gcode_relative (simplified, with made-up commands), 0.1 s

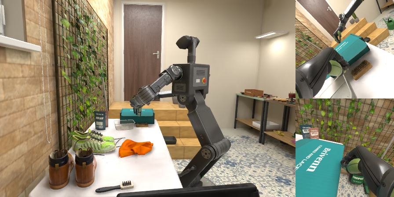R 598 38 117, -8 57 -82, 73 60 34, 0, tips 14 45 123, 21 54 126, 4 51 125, -13 51 121, -28 53 109. L 351 254 117, 26 -27 -93, -62 69 -37, 0, tips 13 -40 124, 21 -48 125, 4 -49 125, -12 -51 121, -28 -53 109. Base. Camera -827 1253 467, 73 -67 -13, -68 -73 2

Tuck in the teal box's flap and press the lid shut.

T1 M100 (thumb) -0.4 2.0 -1.1
